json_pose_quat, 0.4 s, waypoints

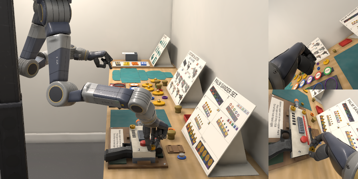R 393 -421 65, 0 -1 -100, 78 63 -1, 16, tips 16 30 124, 24 59 125, 7 62 124, -10 43 56, -22 42 51. L 407 276 221, 62 -16 -76, -74 20 -65, 0, tips 21 -44 80, 17 -48 124, 6 -44 74, -10 -40 66, -22 -39 59. Base. Camera -38 -1517 614, 30 91 -27, 95 -31 1
{"right": {"position": [0.393, -0.421, 0.065], "rotation": [0.000, 0.431, 0.902, -0.004], "gripper": 0.016, "thumb": [0.016, 0.030, 0.124], "index": [0.024, 0.059, 0.125], "middle": [0.007, 0.062, 0.124], "ring": [-0.010, 0.043, 0.056], "little": [-0.022, 0.042, 0.051]}, "left": {"position": [0.407, 0.276, 0.221], "rotation": [0.211, -0.571, 0.746, -0.271], "gripper": 0.000, "thumb": [0.021, -0.044, 0.080], "index": [0.017, -0.048, 0.124], "middle": [0.006, -0.044, 0.074], "ring": [-0.010, -0.040, 0.066], "little": [-0.022, -0.039, 0.059]}, "base": [0.000, 0.000, 0.000]}

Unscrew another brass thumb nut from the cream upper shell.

{"right": {"position": [0.395, -0.423, 0.067], "rotation": [0.002, 0.037, 0.999, 0.001], "gripper": 0.001, "thumb": [0.014, 0.044, 0.120], "index": [0.023, 0.055, 0.123], "middle": [0.006, 0.057, 0.122], "ring": [-0.011, 0.042, 0.056]}, "left": {"position": [0.408, 0.275, 0.220], "thumb": [0.021, -0.044, 0.081], "index": [0.017, -0.048, 0.125], "middle": [0.006, -0.044, 0.075], "little": [-0.022, -0.039, 0.060]}}
